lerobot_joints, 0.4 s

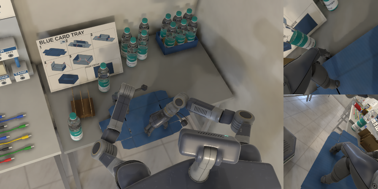R joints 27 65 -91 75 98 -62 -62, 457 -5 12, 0 0 -100, -20 98 0, 81, tips 15 -1 125, 24 95 125, 7 95 125, -10 40 66, -21 39 60. L joints 15 54 -49 61 26 -83 38, 616 138 28, -27 -6 -96, -94 -19 27, 73, tips 15 -3 124, 24 -91 126, 7 -91 125, -10 -40 66, -21 -40 60. Torso joints 537. Base. Camera -326 345 1635, 52 -16 -84, -20 -98 7
{"right_j1.pos": 27.4, "right_j2.pos": 64.8, "right_j3.pos": -91.1, "right_j4.pos": 75.1, "right_j5.pos": 98.4, "right_j6.pos": -62.0, "right_j7.pos": -62.5, "right_grip.pos": 85, "right_thumb_x.pos": 14.8, "right_thumb_y.pos": -1.5, "right_thumb_z.pos": 124.8, "right_index_x.pos": 24.0, "right_index_y.pos": 94.8, "right_index_z.pos": 125.1, "right_middle_x.pos": 6.5, "right_middle_y.pos": 95.1, "right_middle_z.pos": 125.4, "right_ring_x.pos": -9.5, "right_ring_y.pos": 39.9, "right_ring_z.pos": 65.9, "right_little_x.pos": -21.4, "right_little_y.pos": 38.7, "right_little_z.pos": 59.9, "left_j1.pos": 15.4, "left_j2.pos": 54.2, "left_j3.pos": -49.4, "left_j4.pos": 61.1, "left_j5.pos": 25.6, "left_j6.pos": -83.5, "left_j7.pos": 38.3, "left_grip.pos": 76, "left_thumb_x.pos": 14.9, "left_thumb_y.pos": -2.9, "left_thumb_z.pos": 124.5, "left_index_x.pos": 24.0, "left_index_y.pos": -90.8, "left_index_z.pos": 125.5, "left_middle_x.pos": 6.5, "left_middle_y.pos": -90.8, "left_middle_z.pos": 125.3, "left_ring_x.pos": -9.7, "left_ring_y.pos": -39.9, "left_ring_z.pos": 66.0, "left_little_x.pos": -20.9, "left_little_y.pos": -39.5, "left_little_z.pos": 59.6, "t1.pos": 536.7, "forward.pos": 0.0, "left.pos": 0.0, "turn_left.pos": 0.0}

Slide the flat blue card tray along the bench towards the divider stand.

{"right_j1.pos": 24.2, "right_j2.pos": 66.7, "right_j3.pos": -88.0, "right_j4.pos": 70.4, "right_j5.pos": 100.3, "right_j6.pos": -64.4, "right_j7.pos": -64.0, "right_grip.pos": 85, "right_thumb_x.pos": 14.9, "right_thumb_y.pos": -2.2, "right_thumb_z.pos": 124.7, "right_index_x.pos": 24.0, "right_index_y.pos": 95.0, "right_index_z.pos": 125.1, "right_middle_x.pos": 6.5, "right_middle_y.pos": 95.2, "right_middle_z.pos": 125.5, "right_ring_x.pos": -9.6, "right_ring_y.pos": 39.8, "right_ring_z.pos": 65.9, "right_little_x.pos": -21.2, "right_little_y.pos": 38.6, "right_little_z.pos": 59.9, "left_j1.pos": 13.7, "left_j2.pos": 56.2, "left_j3.pos": -47.2, "left_j4.pos": 58.3, "left_j5.pos": 30.3, "left_j6.pos": -90.2, "left_j7.pos": 36.6, "left_grip.pos": 76, "left_thumb_x.pos": 14.2, "left_thumb_y.pos": -3.0, "left_thumb_z.pos": 124.4, "left_index_x.pos": 23.9, "left_index_y.pos": -91.0, "left_index_z.pos": 125.5, "left_middle_x.pos": 6.5, "left_middle_y.pos": -91.3, "left_middle_z.pos": 125.3, "left_ring_x.pos": -9.7, "left_ring_y.pos": -39.8, "left_ring_z.pos": 65.9, "left_little_x.pos": -21.1, "left_little_y.pos": -39.5, "left_little_z.pos": 59.3, "t1.pos": 536.6, "forward.pos": 0.0, "left.pos": 0.0, "turn_left.pos": 0.0}
